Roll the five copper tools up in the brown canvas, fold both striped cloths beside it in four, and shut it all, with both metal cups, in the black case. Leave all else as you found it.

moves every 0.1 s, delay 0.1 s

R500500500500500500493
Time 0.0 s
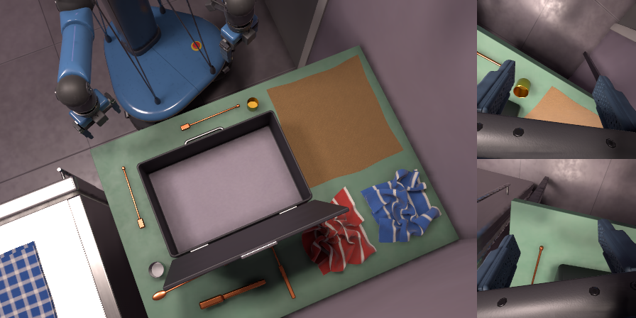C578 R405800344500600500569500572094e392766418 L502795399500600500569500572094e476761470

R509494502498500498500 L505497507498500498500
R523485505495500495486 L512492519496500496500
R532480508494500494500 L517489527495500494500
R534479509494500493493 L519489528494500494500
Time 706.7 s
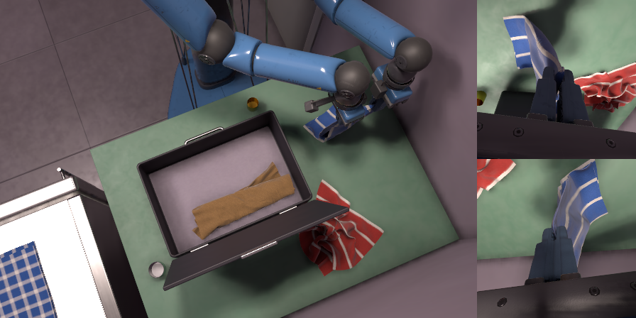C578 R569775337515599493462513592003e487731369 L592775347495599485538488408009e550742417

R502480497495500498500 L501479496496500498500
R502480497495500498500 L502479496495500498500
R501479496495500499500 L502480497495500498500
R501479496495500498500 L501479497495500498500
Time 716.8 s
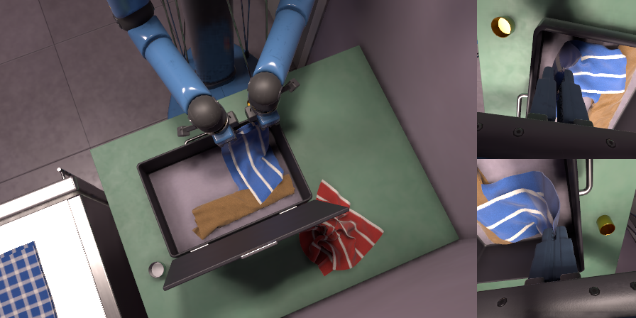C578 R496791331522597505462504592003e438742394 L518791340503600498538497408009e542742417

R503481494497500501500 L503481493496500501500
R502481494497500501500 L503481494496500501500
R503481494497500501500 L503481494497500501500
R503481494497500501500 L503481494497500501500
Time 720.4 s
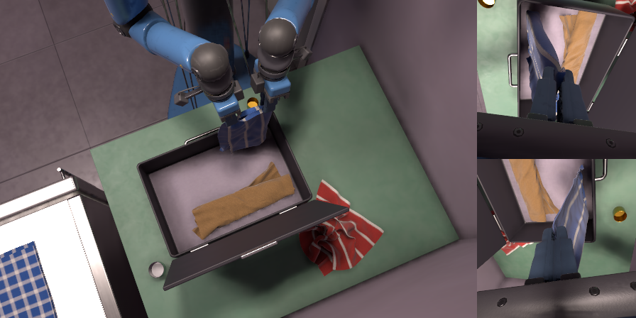C578 R497759331516596479463526589003e438742392 L519759339497596471537475411009e544742421

hold
hold
hold
hold
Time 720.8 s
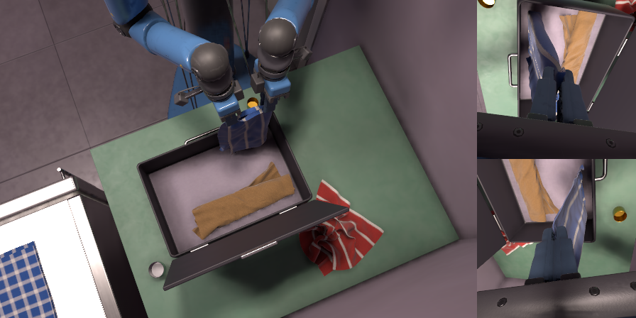C578 R497759331516596479463526589003e438742392 L519759339497596471537475411009e544742421

hold
hold
R503506493501500500500 L503506493502500500500
R506512485503500499500 L506513485503499499500
R507515482504500499500 L508515482504499499500
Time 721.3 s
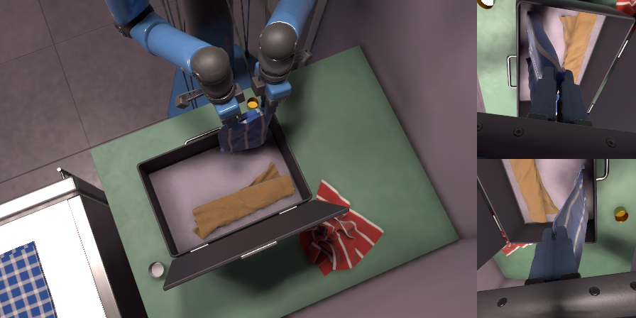C578 R498761328517597481463524590003e440742390 L520761337498597474538477410009e543742419

R507515482504500499500 L507514482504500499500
R507513484503499499500 L507513484504500499500
R506511486503499499500 L506511486503499499500
R505511487503500499500 L505511488503499499500
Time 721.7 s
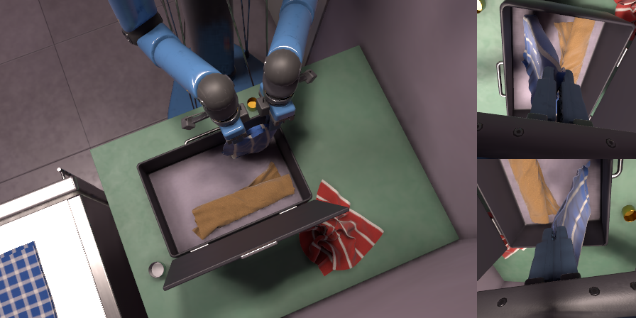C578 R501768320518597487462519591003e444743385 L523767329499598480538482409009e542742412

R505511487503500499500 L505511488503500499500
R505511487503500500500 L505511486503500499500
R505512486504499499500 L506512486504500499500
R505514486504499499500 L505513487504500499500
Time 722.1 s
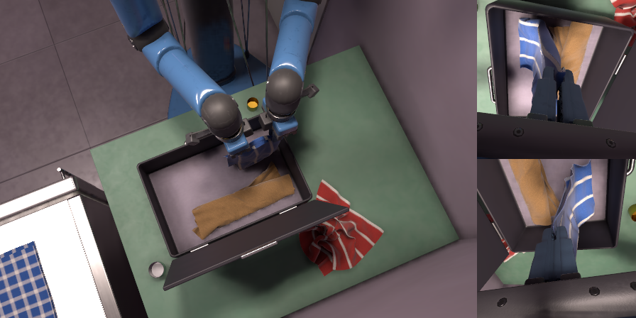C578 R503773314520598493462514591003e448742380 L526773323501599485538486408009e541741406

R505514487503500499500 L504515488503499499500
R504514489503500499500 L505515488503499499500
R504514489503500499500 L505514489503500499500
R504515489504500499500 L504514489503500499500
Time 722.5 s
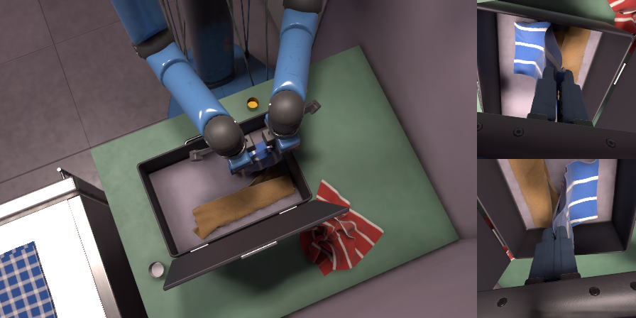C578 R505780309521598498462510592003e451742375 L528780318502600491538491408009e541739400

R504515489503500499500 L504515489503500499500
R504516490503500499500 L504516490503500500500
R504516491503500499500 L504517491503500500500
R503516492502500500500 L504517492503500499500
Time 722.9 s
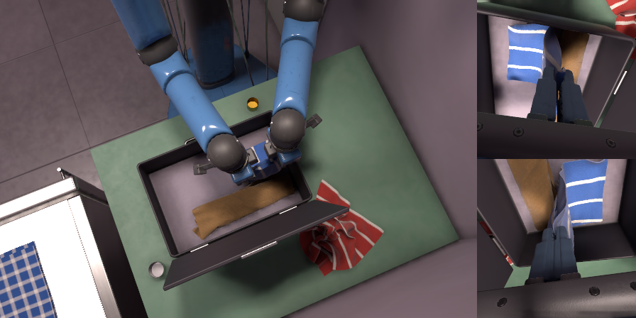C578 R507787304522597503462506592003e453741370 L530787313503600496538495408009e540737394

R503516492502500500500 L503516492502500499500
R503517492503500499500 L503516493502500500500
R503515493502500499500 L503515493502500500500
R502509496501500500500 L502509495
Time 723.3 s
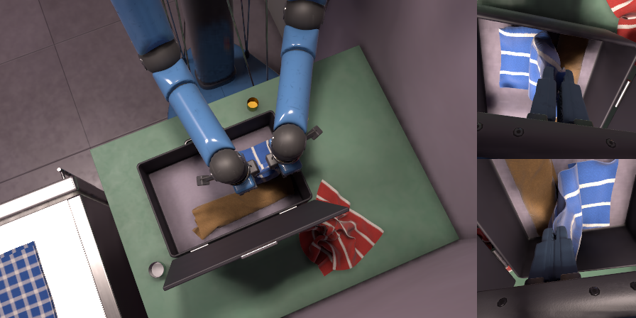C578 R508794301523597507462502592003e455740366 L531795310504600500538498408009e540735389

hold
hold
hold
hold
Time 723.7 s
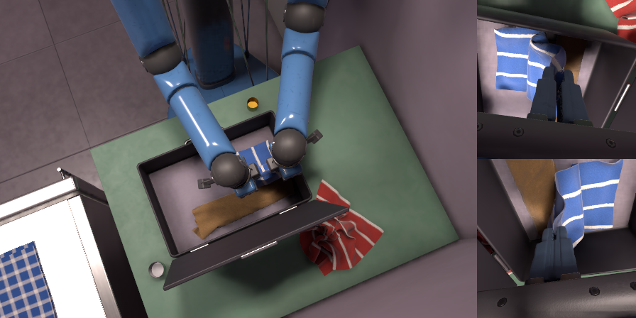C578 R509795300523597507462502592003e455740366 L531795309504600500538498408009e540735389

hold
L500500500
hold
hold
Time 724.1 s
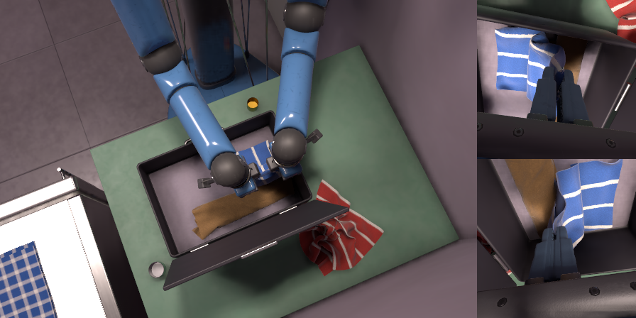C578 R509795300523597507462502592003e455740366 L531795309504600500538498408009e540735389

R499495501 L500495501
R499491502 L499490502
R499489502 L499489502
R499488502 L499489502
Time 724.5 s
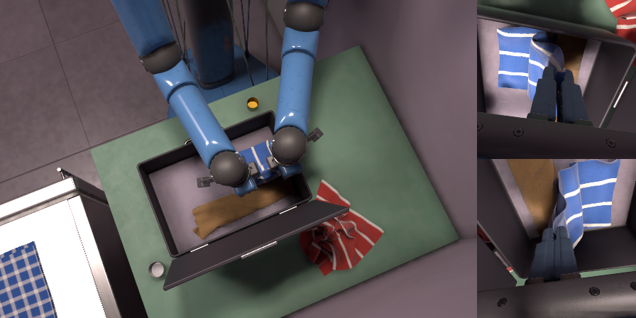C578 R508792301523597507462502593003e455740366 L531792310504600500538498408009e540735389

R499488501 L499489502500500499500
R500489501499500500500 L500489501499500499500
R500489502 L500488501
R499489502 L499489502
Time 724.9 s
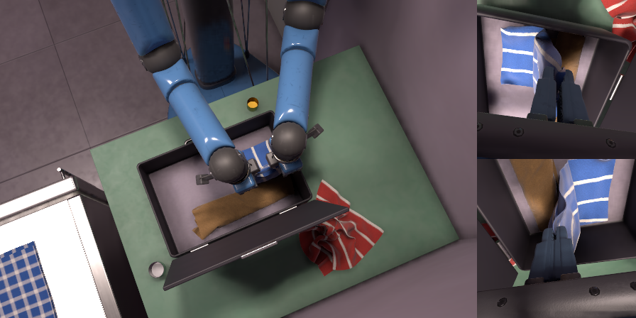C578 R508787301523597506462504592003e455740367 L531787310504600499538497408009e540736390

R499493502 L499493502
hold
hold
hold
hold
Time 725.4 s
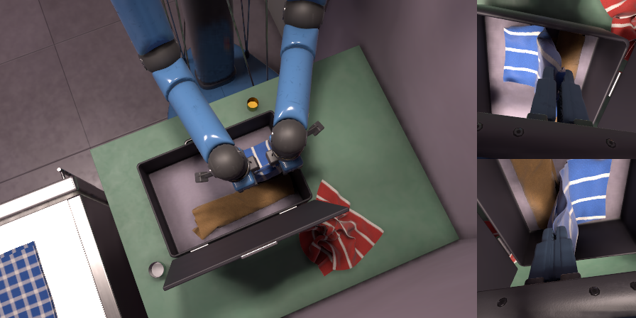C578 R508785302523597506462503592003e455740367 L531785311504600499538497408009e540736390

hold
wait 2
R498499505 L498499505499500500500
R496498510499500500500 L496498511
R495498513 L495498514499500501500
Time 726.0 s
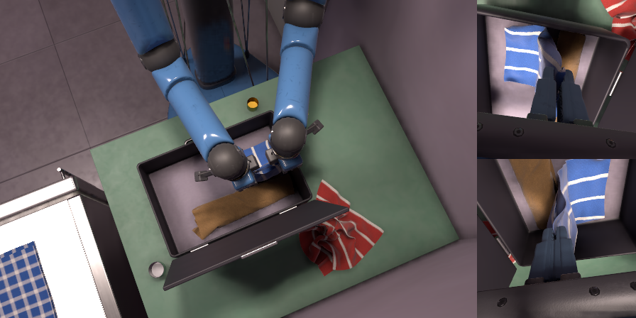C578 R507785304523597505462504592003e454741369 L530785313504600498538496408009e540737393

R495497514499500500500 L494497513499500501500
R495497514499500501500 L495498513
R494498512499500501500 L495498513499500500500
R495499512499500500500 L495498512
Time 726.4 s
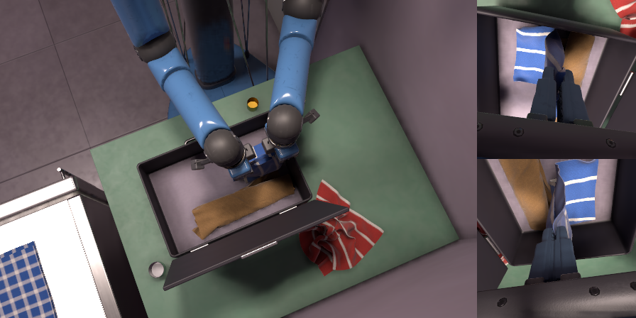C578 R505784310522597503462506592003e451742375 L527784319504600496539495408009e540739398

R495499512499500500500 L495499512499500501500
R495498512499500501500 L495498512499500501500
R495498513 L495498513499500501500
R495499513499500500500 L495499512
